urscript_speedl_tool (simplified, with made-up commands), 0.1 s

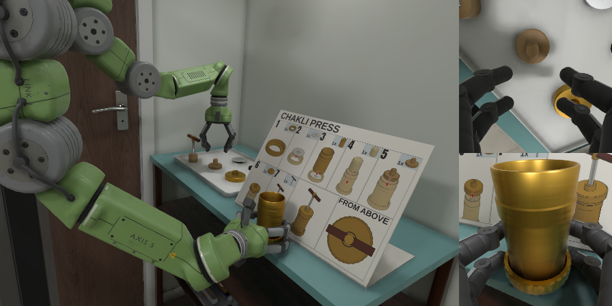R 112 381 668, 54 18 82, 83 0 -55, 52, tips 18 -32 146, 18 36 146, -18 43 146, -18 -39 146. L -28 318 1096, 0 100 -1, 100 0 -3, 47, tips 19 32 146, 18 -31 146, -18 -32 147, -18 32 146. Base. Camera 411, 2 29 96, 100 -5 0

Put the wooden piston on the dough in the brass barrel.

right: speedl(in_tool([0.000, 0.000, 0.000, 0.00, 0.00, 0.00]), a=5)
right: rq_move(180)
right: set_thumb([0.000, 0.000, 0.000])
right: set_index([0.000, 0.000, 0.000])
right: set_middle([0.000, 0.000, 0.000])
right: set_ring([0.000, 0.000, 0.000])
left: speedl(in_tool([0.024, 0.002, 0.077, 0.00, 0.00, -0.17]), a=5)
left: rq_move(159)
left: set_thumb([0.000, 0.000, 0.000])
left: set_index([0.000, 0.000, 0.000])
left: set_middle([0.000, 0.000, 0.000])
left: set_ring([0.000, 0.000, 0.000])
set_base([0.000, 0.000, 0.00])
